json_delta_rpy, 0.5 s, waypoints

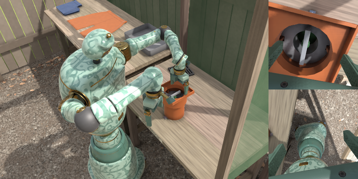R 442 -131 436, 0 0 -100, 0 -100 0, 110. L 409 286 230, 0 0 -100, 87 -49 0, 110. Base. Camera 766 -787 1250, -40 63 -67, 89 45 -10

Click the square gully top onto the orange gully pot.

{"right": {"position": {"x": 0.3, "y": -0.7, "z": -0.2}}, "left": {"position": {"x": -13.7, "y": 14.0, "z": -36.9}, "rotation": {"roll": 0.0, "pitch": 0.1, "yaw": -0.1}}, "base": {"forward": 0.0, "left": -0.2, "turn_left": 0.0}}
